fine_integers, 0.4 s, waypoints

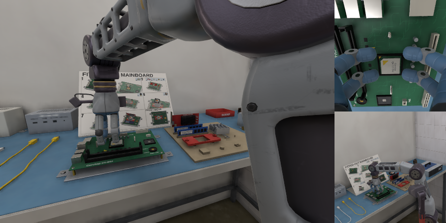R 720 204 40, 0 0 -100, 100 0 0, 35, tips 18 -26 131, 18 25 131, -18 25 131, -18 -26 130. Base. Head -19 12. Camera 305 160 214, 92 -32 -22, -32 -95 0
72009,20411,3983,22225,22189,88,3475,1842,-2571,13086,1842,2504,13062,-1842,2507,13072,-1842,-2564,13048,0,0,0,-3293,2167

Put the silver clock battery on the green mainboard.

71991,20399,6568,22227,22191,76,3467,1842,-2565,13087,1842,2533,13073,-1842,2536,13082,-1842,-2627,13079,-2,14,1,-3294,2178
